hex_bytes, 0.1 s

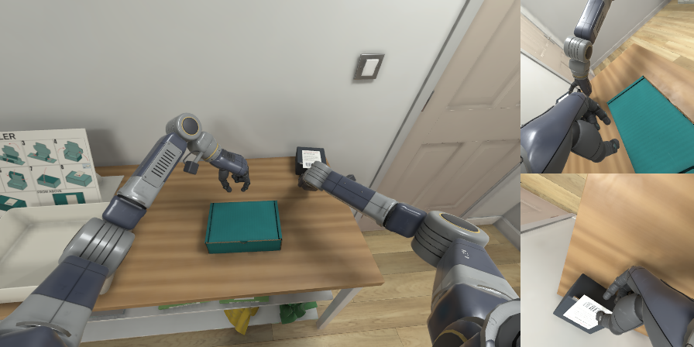R 206 574 613, 13 17 98, -2 98 -17, 12, tips 15 28 125, 15 65 126, 6 43 75, -10 40 66, -21 39 60. L -74 492 444, 0 100 0, -100 0 -4, 16, tips 15 -25 125, 15 -68 125, 6 -44 74, -10 -40 66, -22 -39 60. Base. Camera 652, 0 69 72, 100 0 0

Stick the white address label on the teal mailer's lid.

8027F2845800800800E16800800800800800800800800800800800800800800800800800800800800800D66800800800800800800800800800800800800800800800800800800
